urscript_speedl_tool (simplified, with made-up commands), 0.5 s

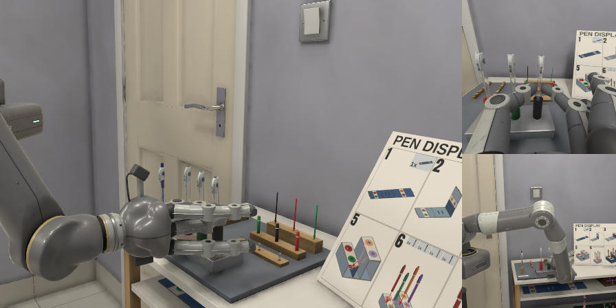R -27 246 715, 82 0 57, 57 -1 -82, 6, tips 0 -16 176, 30 100 174, 0 13 178, -30 100 174. Base. Camera 1118, 0 19 98, 100 -3 0

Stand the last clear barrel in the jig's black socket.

speedl(in_tool([0.057, 0.000, -0.041, 0.00, 0.00, 0.00]), a=5)
rq_move(227)
set_thumb([0.000, -0.012, 0.001])
set_index([0.000, 0.027, -0.016])
set_middle([0.000, 0.013, 0.001])
set_ring([0.000, 0.027, -0.016])
set_base([0.000, 0.000, 0.000])
